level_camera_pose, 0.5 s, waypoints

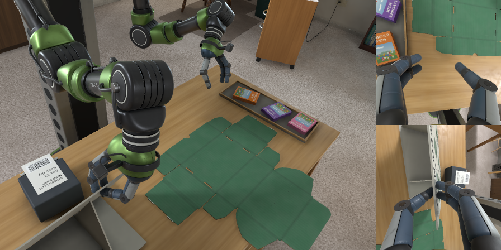R -121 495 341, -55 83 3, -67 -46 59, 0, tips 0 -12 143, 12 2 145, -12 2 145. L 158 618 894, 25 87 -42, -72 -12 -68, 66, tips 0 42 146, 12 -41 146, -12 -41 146. Base. Camera 746, 6 68 73, 100 -9 0
R470624335445583503433454559000t500500500i500500500m500500500 L540654474525587458428488432066t500500500i500500500m500500500 B500500500

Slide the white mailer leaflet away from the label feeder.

R457624320445583503434454559000t500517491i500487493m500487493 Li500499501m500499501
